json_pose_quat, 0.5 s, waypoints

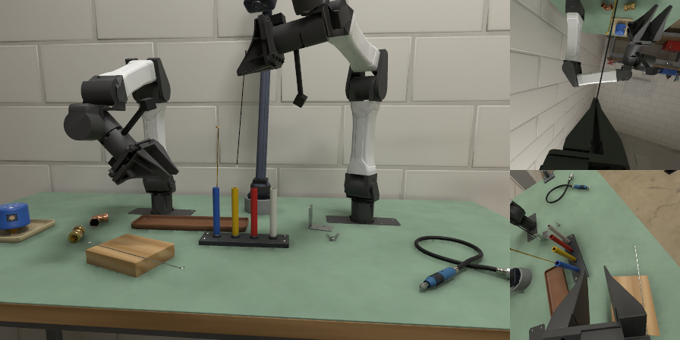R 373 -142 184, 4 70 -71, 97 -19 -13, 30. L 273 -5 394, -21 -96 -20, 98 -22 2, 1. Camera 1055 140 306, -98 -15 -16, -15 99 0
{"right": {"position": [0.373, -0.142, 0.184], "rotation": [0.287, -0.728, -0.569, -0.252], "gripper": 0.030}, "left": {"position": [0.273, -0.005, 0.394], "rotation": [0.404, 0.607, 0.479, -0.489], "gripper": 0.001}}

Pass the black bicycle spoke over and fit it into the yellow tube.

{"right": {"rotation": [0.281, -0.728, -0.572, -0.252]}, "left": {"position": [0.250, -0.013, 0.381], "rotation": [0.389, 0.663, 0.420, -0.481], "gripper": 0.000}}
